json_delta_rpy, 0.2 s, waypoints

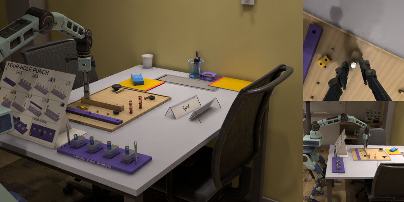R 683 159 63, 0 0 -100, 70 72 0, 28. Base. Camera -712 -1403 762, 72 60 -34, 63 -78 -2

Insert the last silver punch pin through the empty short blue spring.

{"arm": {"position": {"x": 0.2, "y": 0.0, "z": -0.2}, "rotation": {"roll": 0.0, "pitch": 0.0, "yaw": -0.5}, "grip": 0.06}, "base": {"forward": 0.0, "left": -0.1, "turn_left": 0.0}}
